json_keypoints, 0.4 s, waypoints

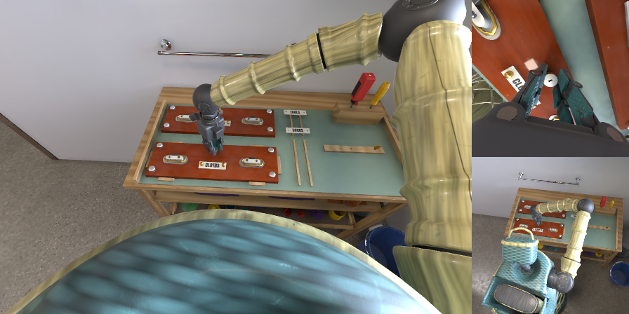R 578 210 60, -2 0 -100, 82 -57 -1, 23. Base. Camera 120 16 699, 55 13 -82, 22 -97 0
{"arm": {"points": [580.1, 210.2, 179.5, 560.6, 221.9, 59.8, 595.6, 197.7, 59.3]}, "base": [0.0, 0.0, 0.000]}

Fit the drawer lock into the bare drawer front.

{"arm": {"points": [580.6, 209.2, 173.1, 570.3, 214.5, 53.2, 586.8, 203.1, 52.9]}}
